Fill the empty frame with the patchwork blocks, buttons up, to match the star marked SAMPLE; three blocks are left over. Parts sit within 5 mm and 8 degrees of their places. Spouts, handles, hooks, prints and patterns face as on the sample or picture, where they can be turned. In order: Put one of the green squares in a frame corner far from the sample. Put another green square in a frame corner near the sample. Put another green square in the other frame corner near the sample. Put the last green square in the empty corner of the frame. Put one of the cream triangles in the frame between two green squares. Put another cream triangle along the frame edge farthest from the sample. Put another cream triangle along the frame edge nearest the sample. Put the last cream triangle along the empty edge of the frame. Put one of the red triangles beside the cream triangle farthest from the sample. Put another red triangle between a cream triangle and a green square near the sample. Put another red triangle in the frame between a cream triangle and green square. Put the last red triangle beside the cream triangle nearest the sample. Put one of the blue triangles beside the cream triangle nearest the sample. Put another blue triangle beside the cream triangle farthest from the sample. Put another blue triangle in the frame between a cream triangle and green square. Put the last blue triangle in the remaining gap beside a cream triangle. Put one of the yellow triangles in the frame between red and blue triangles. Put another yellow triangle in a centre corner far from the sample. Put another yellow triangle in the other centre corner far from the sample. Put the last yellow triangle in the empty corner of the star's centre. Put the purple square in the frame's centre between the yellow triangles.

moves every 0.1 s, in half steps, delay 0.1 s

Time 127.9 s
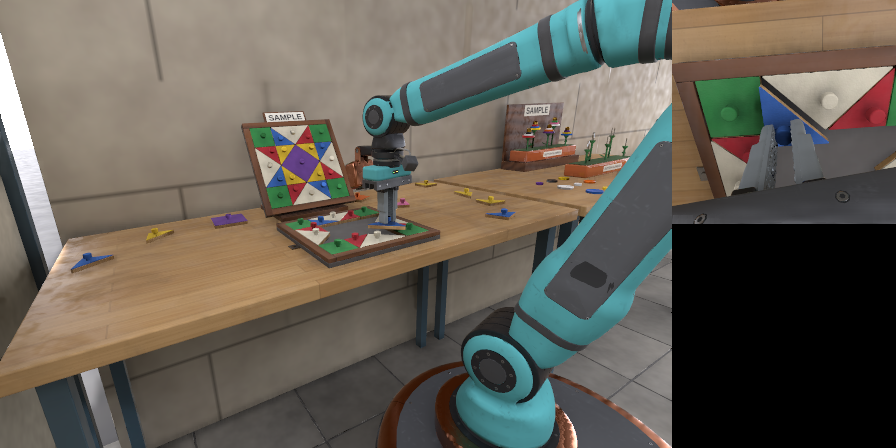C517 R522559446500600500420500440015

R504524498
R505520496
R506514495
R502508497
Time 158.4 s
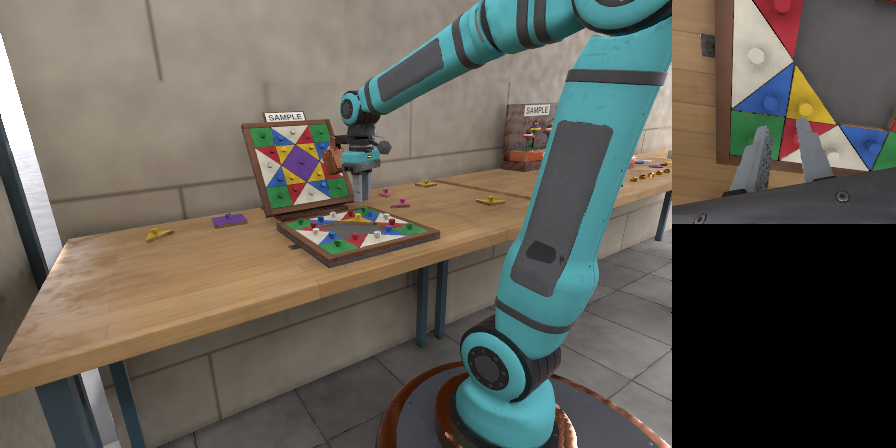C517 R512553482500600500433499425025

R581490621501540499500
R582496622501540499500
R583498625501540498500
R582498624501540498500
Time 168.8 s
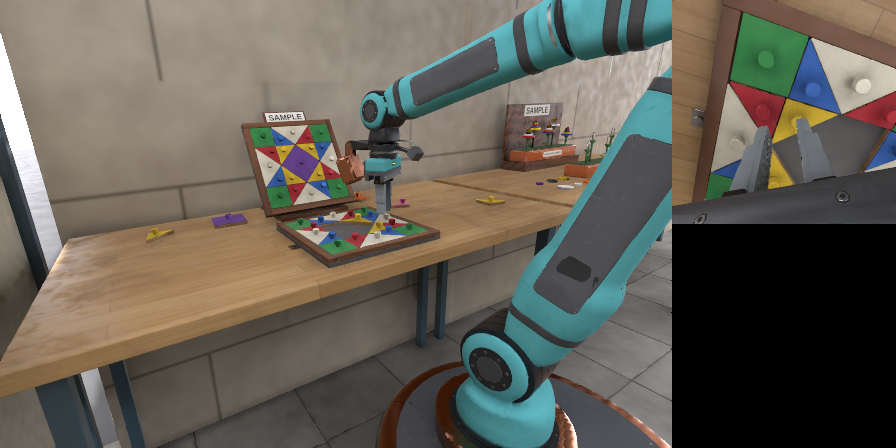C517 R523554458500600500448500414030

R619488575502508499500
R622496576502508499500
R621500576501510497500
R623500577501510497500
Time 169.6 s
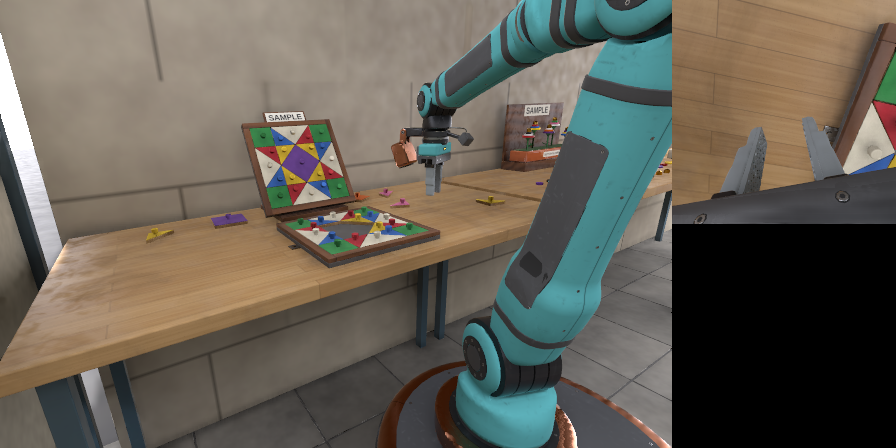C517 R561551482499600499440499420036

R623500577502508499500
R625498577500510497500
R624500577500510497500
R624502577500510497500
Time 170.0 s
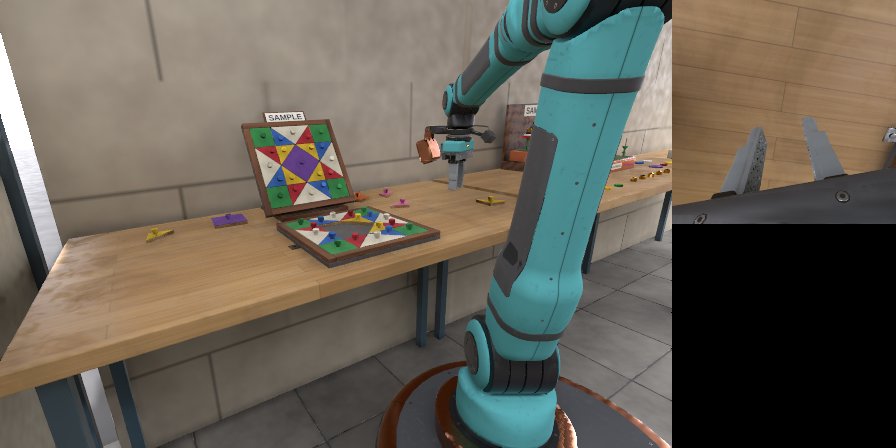C517 R580551494499600500436499423036

R622506575500508497500
R619514574500508497500
R617528572501508499500
R601544562501508499500
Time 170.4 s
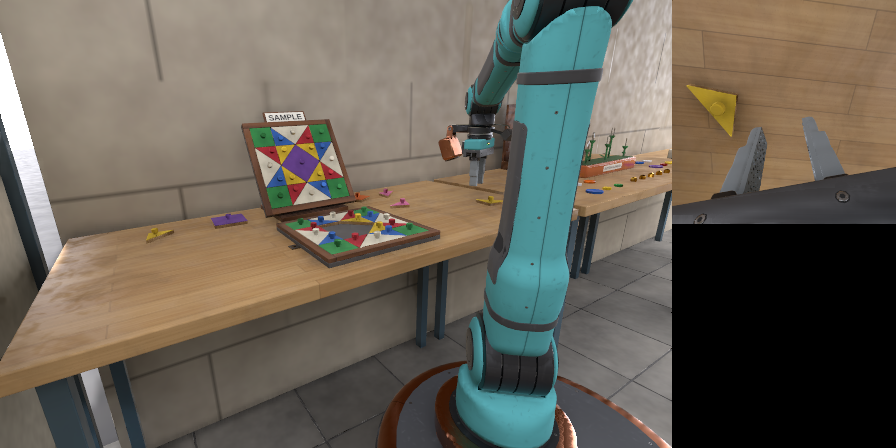C517 R599551506499600499432499427036

R577556546501508499500
R548550529
R523532514
R510514504
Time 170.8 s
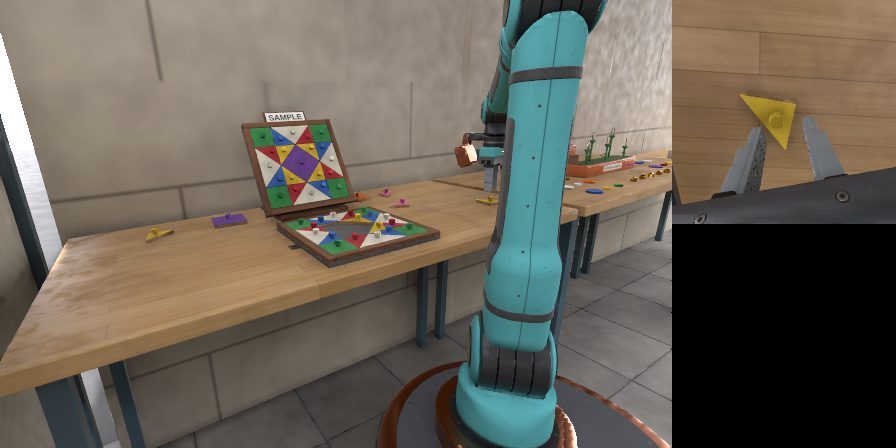C517 R613559515499600500429499430036

hold
R500500497
hold
hold
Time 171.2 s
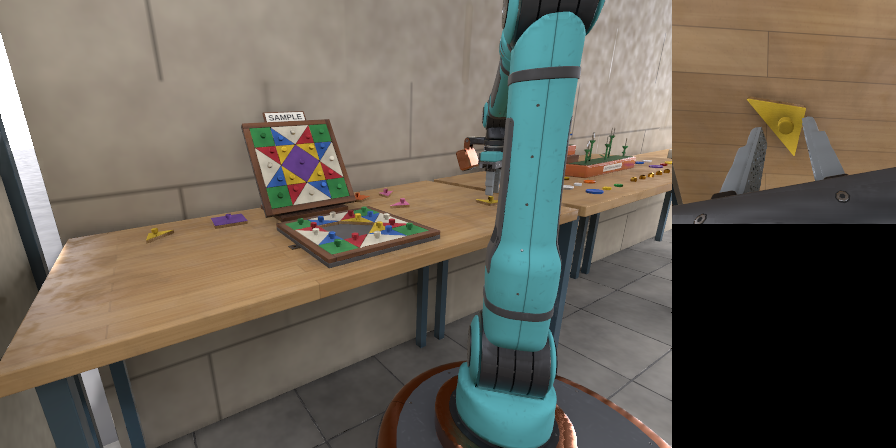C517 R614561516500600500429500430036

hold
hold
R497496497
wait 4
R500512497
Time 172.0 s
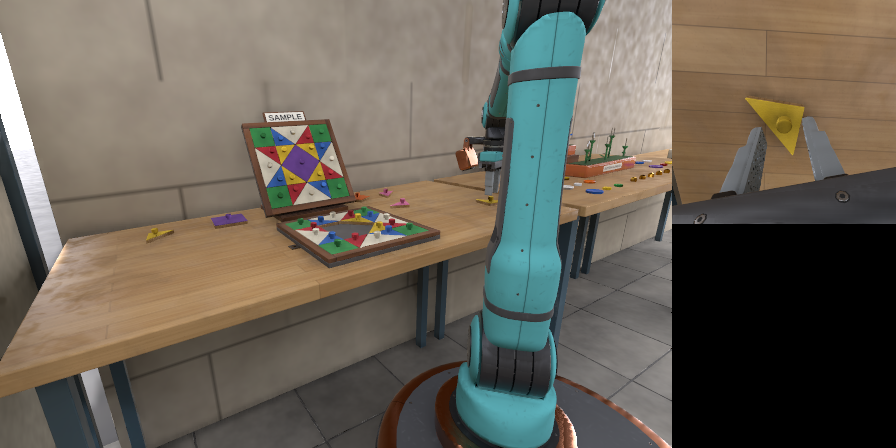C517 R614561516500600500429500430036

R500526497
R500532497
R500526497
hold
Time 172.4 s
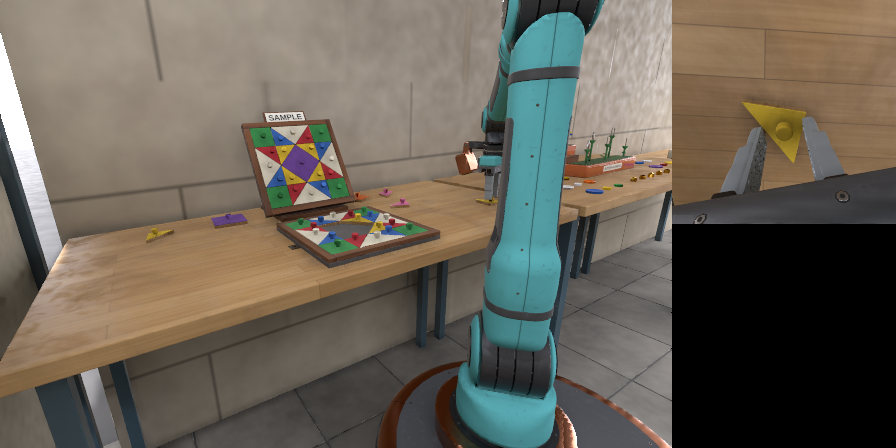C517 R614565516500600500429500430036

R500504497
hold
R500498497500502500476
hold
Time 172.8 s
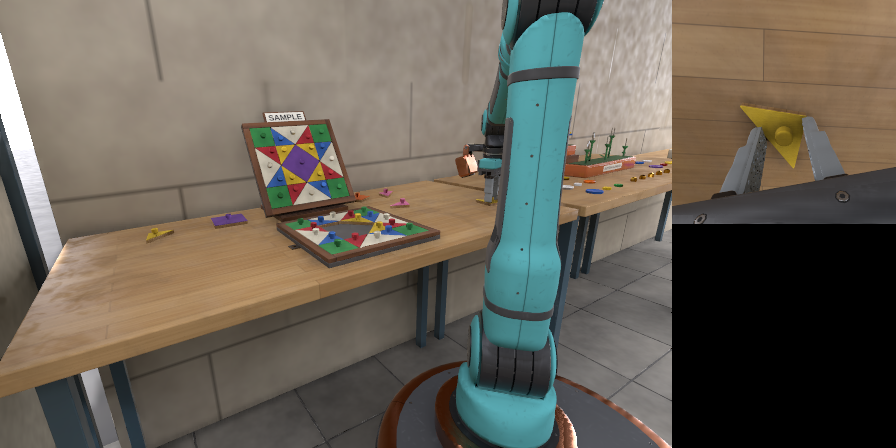C517 R614567516500600500429500430036

hold
hold
R501494499
R501472499
R496446496500498500500
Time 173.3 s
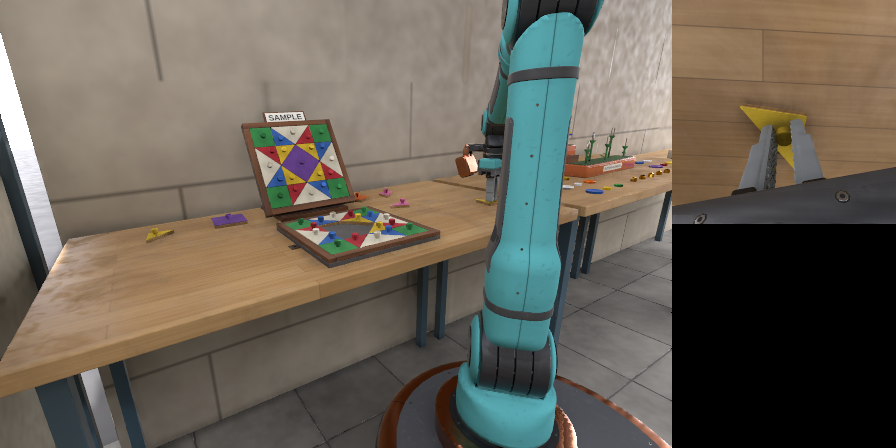C517 R614566516500600500428500430015

R476422485
R450414468
R422430448500498500500
R401450436500496500500
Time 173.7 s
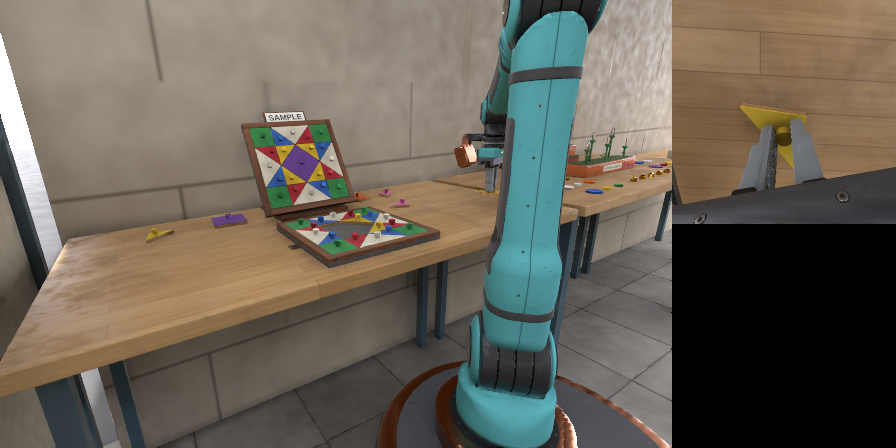C517 R611557514500600500429500430015

R388474428500496500500
R383488425
R382496423501496501500
R381498421
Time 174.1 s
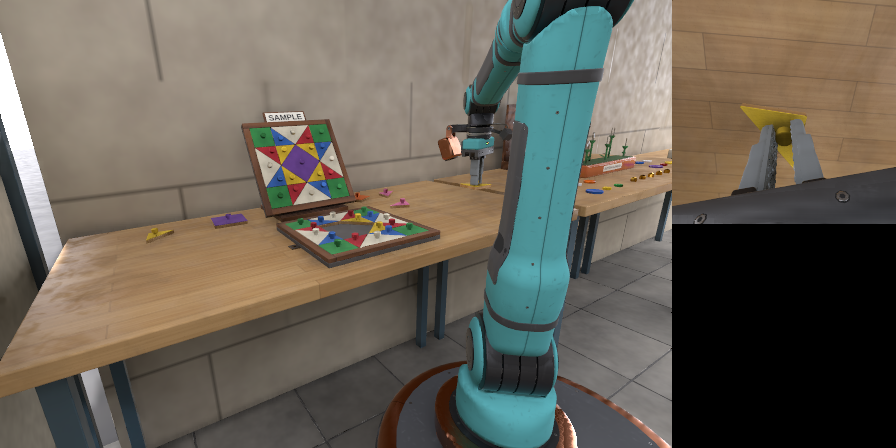C517 R594551504501600500430500429015

R380500422
R379498422499498501500
R380500423499496501500
R380498423
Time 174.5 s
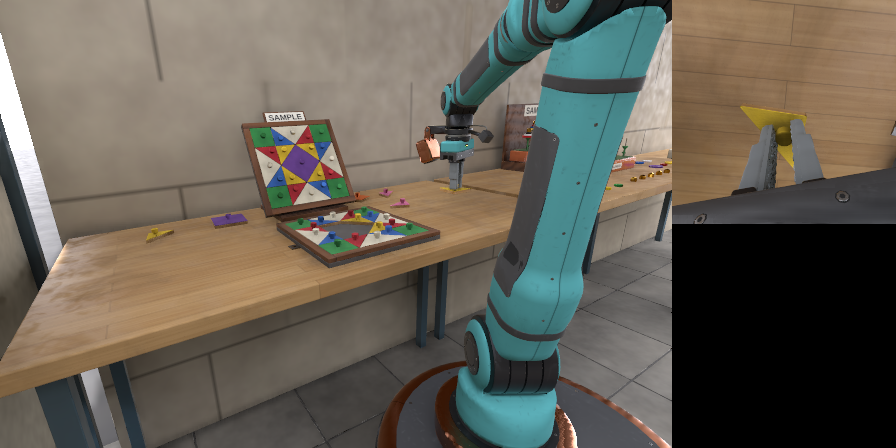C517 R575551492501600501431501428015

R381500423
R380498423500498503500
R380500423500496503500
R380500425
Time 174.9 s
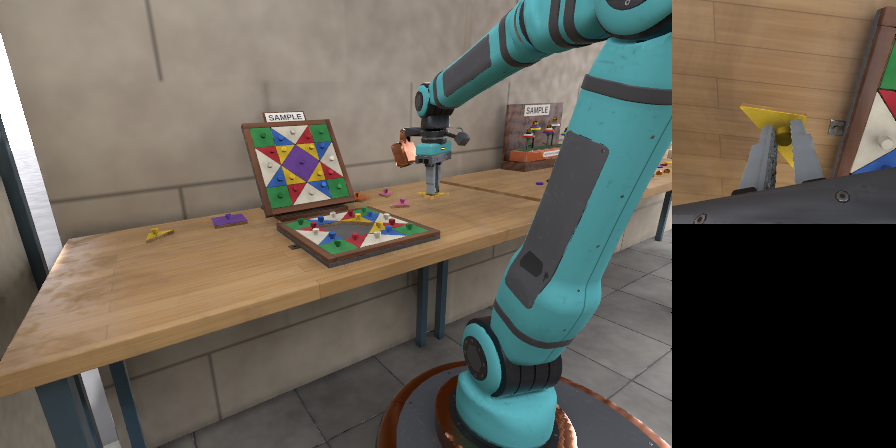C517 R556551480501600500432501426015

R380500425
R381500424499498501500
R380498425499496501500
R380498425
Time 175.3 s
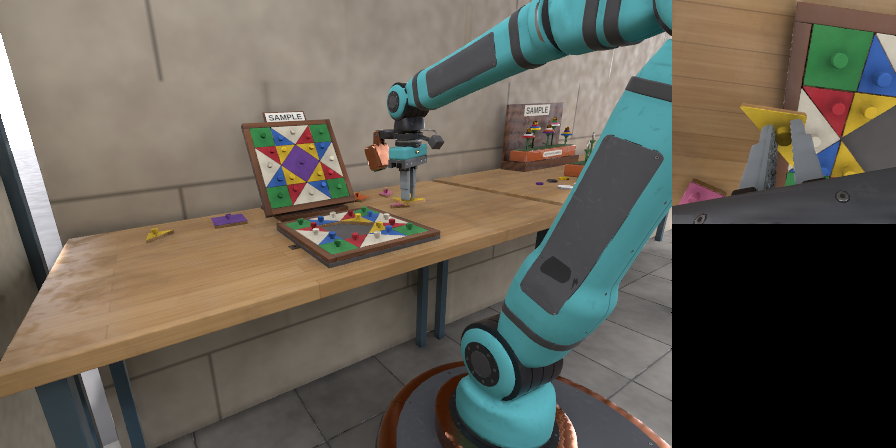C517 R536551468501600501434501425015

R379500425
R379504424498498504500
R381510426498496504500
R385520427
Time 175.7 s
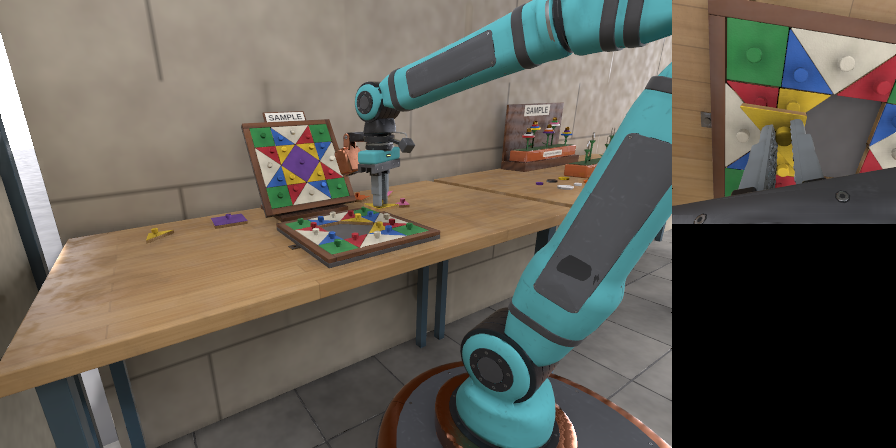C517 R517551456501600501435501424015

R404530439
R428538454498498501500
R457530473
hold
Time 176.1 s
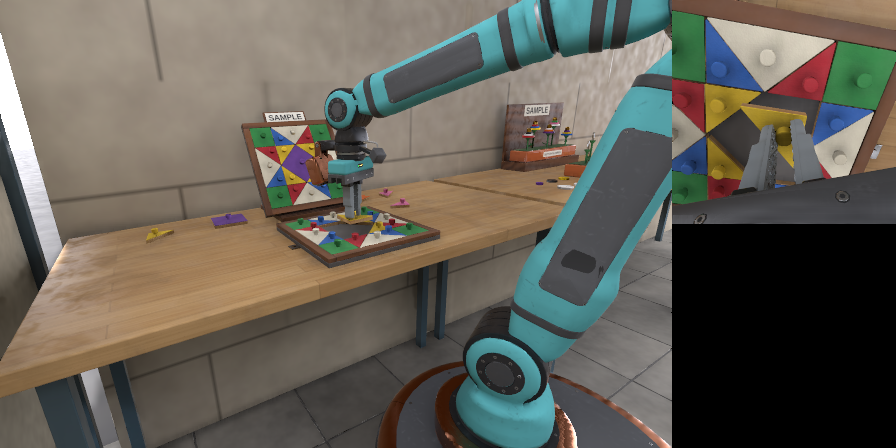C517 R501555446500600500436501423015

hold
R500500497
hold
hold
hold
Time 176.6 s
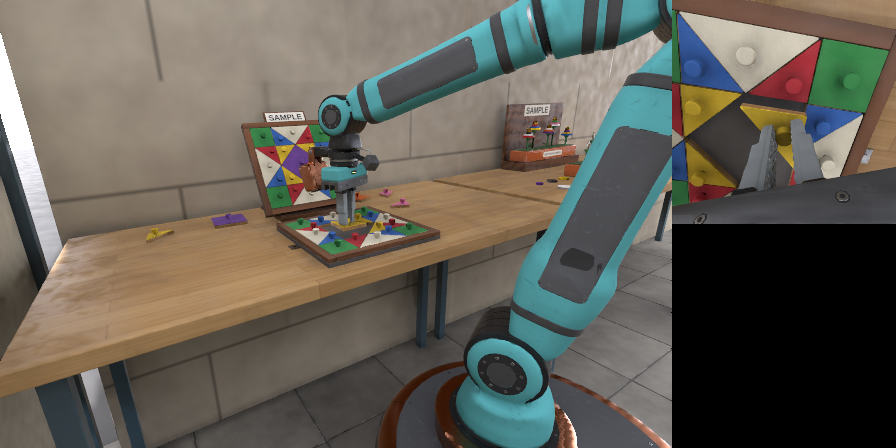C517 R498557444500600500437500423015

hold
R503498500
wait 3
R500508497
R500518497
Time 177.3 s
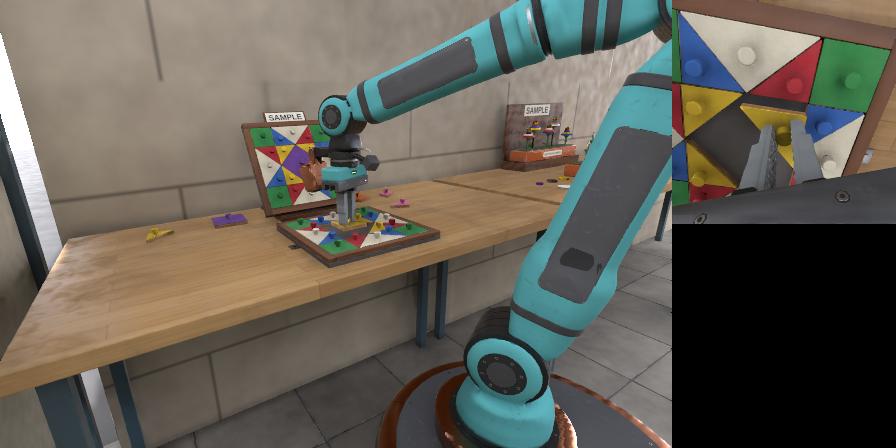C517 R498558444500600500437500423015

R500526497
R502526496
R501522494
R499518493
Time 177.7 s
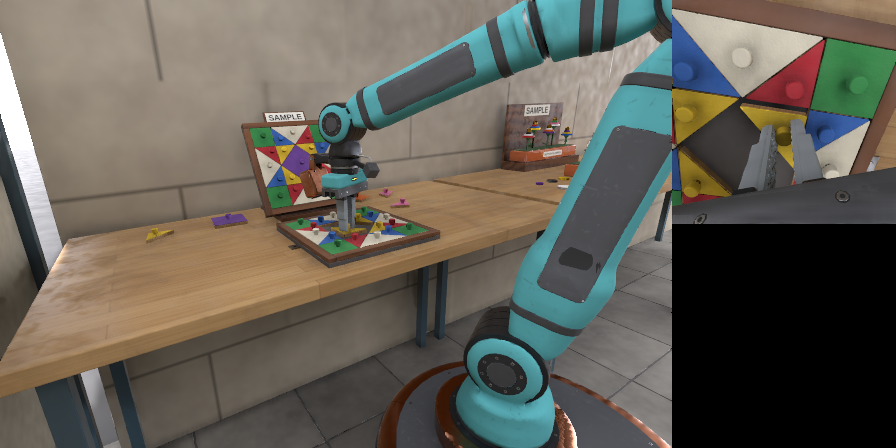C517 R498562444500600500437500423015

R499514493
hold
R500504497
hold
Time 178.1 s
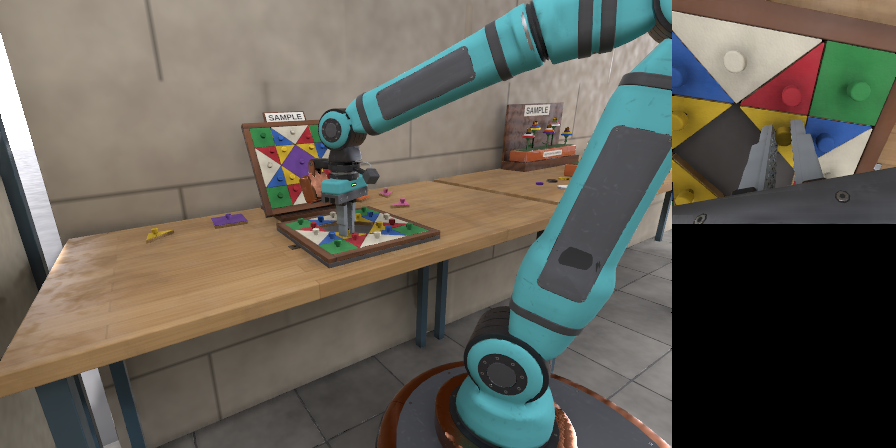C517 R498564443500600500437500423015

hold
R502500499500500500510
hold
hold
hold
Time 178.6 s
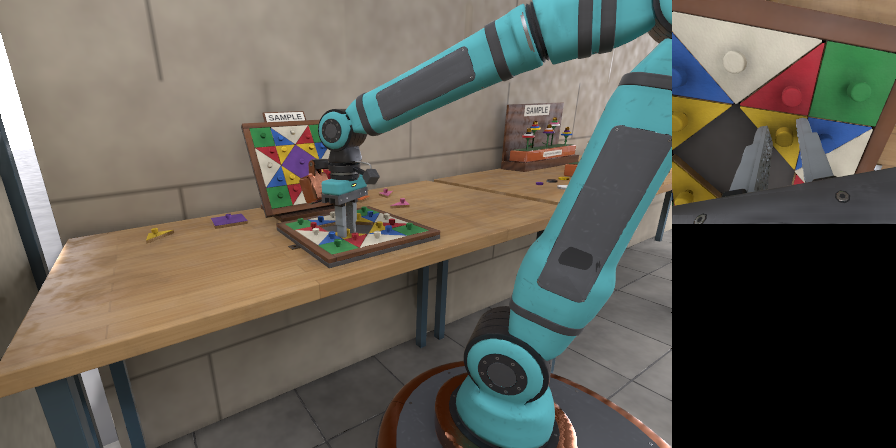C517 R498564443500600500437500423025

R502484499
R502458499
R484436503
R454426509
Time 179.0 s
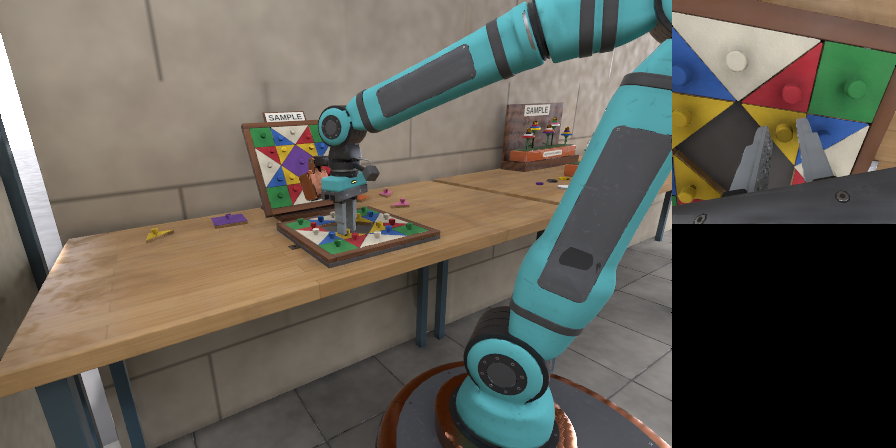C517 R498561443500600500437500423025

R414434518500500500511
R385456524
R368476528
R362490530500502500500
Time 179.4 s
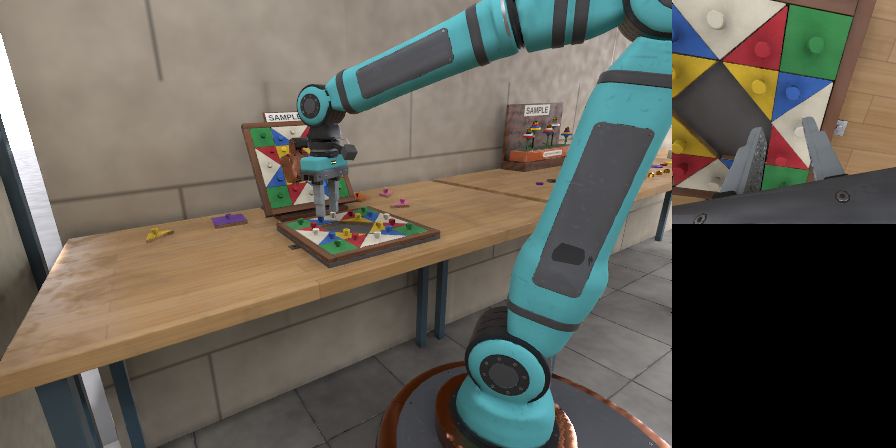C517 R485551446500600500437500423036

R362496530
R362498530
R362498531
R362498531
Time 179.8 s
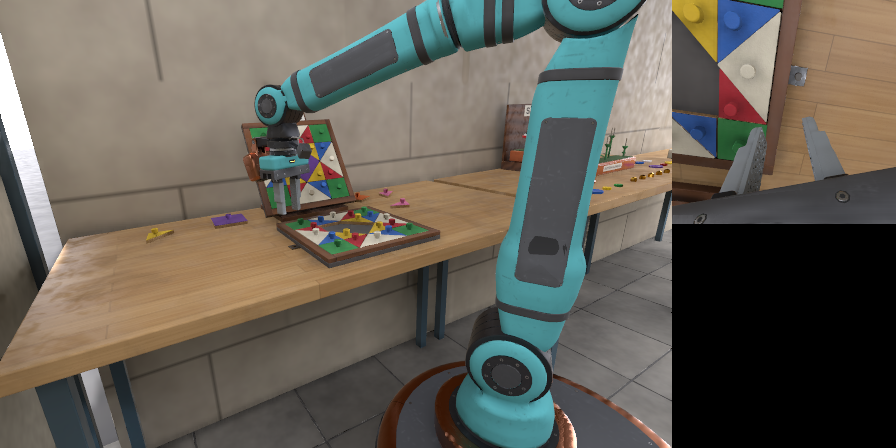C517 R462551451501600500436500423036

R361498530
R362498531
R361498530
R362498531
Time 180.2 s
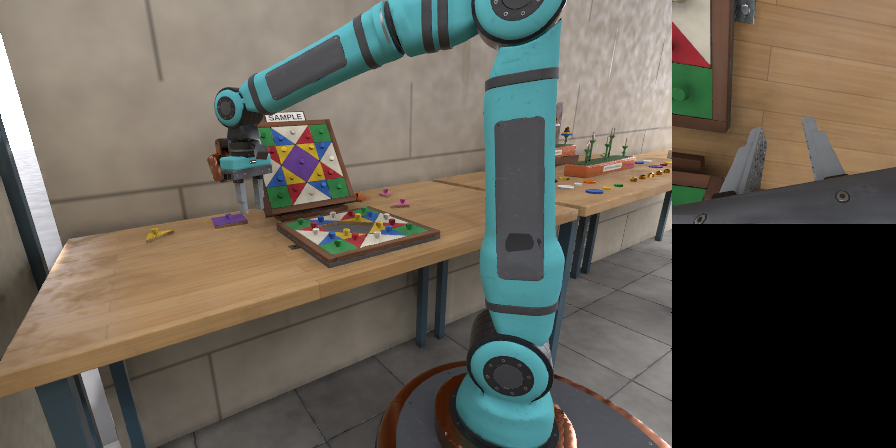C517 R442551456501600500436500423036

R362498531
R362498531
R362498531
R363498533
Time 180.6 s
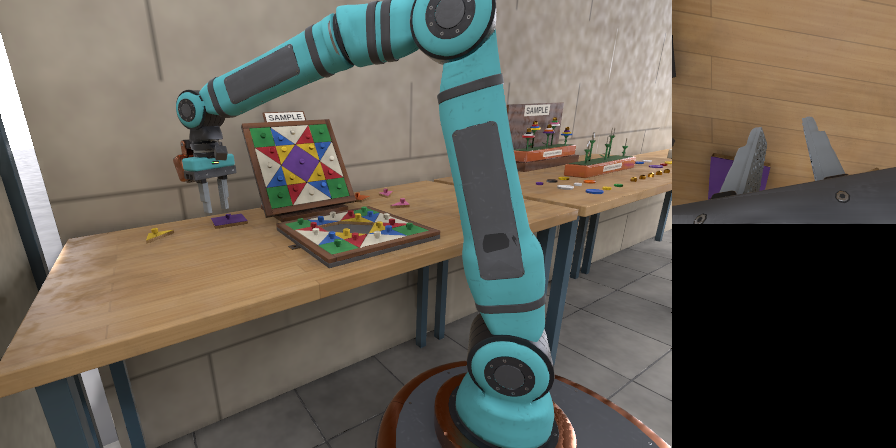C517 R417551461501600500436500423036

R363500533
R365502531
R365512529
R368526529
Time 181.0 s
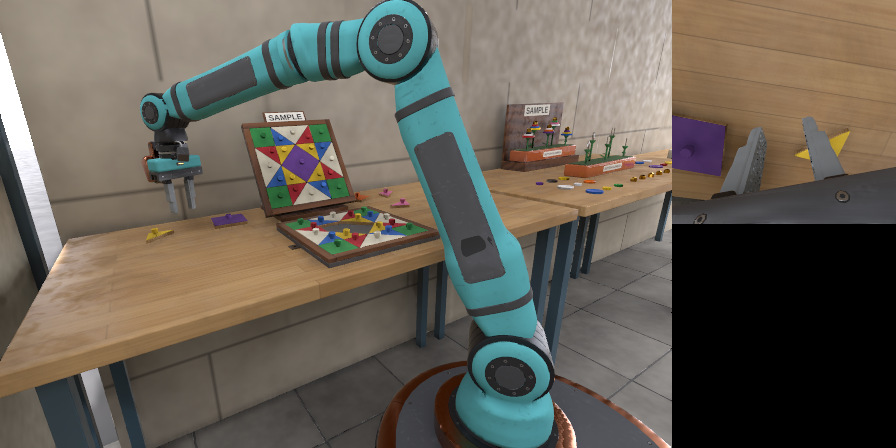C517 R394551467501600500436500423036

R387542526
R416554520
R451550512
hold
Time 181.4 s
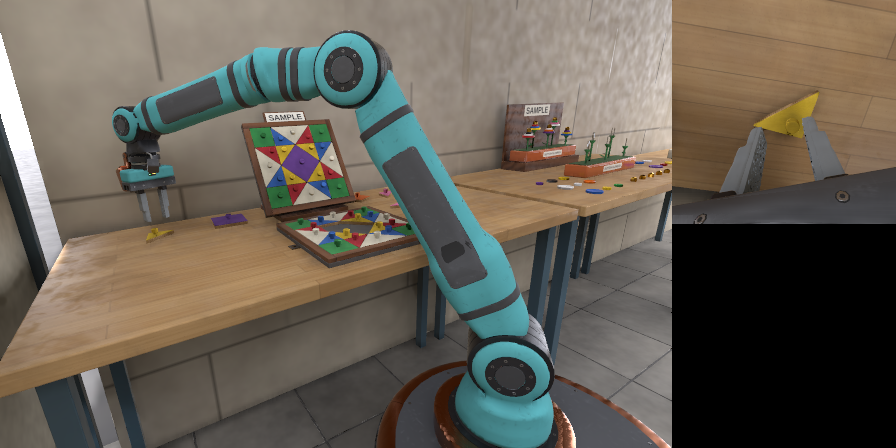C517 R376559471501600500436500423036

hold
R500500500
hold
hold
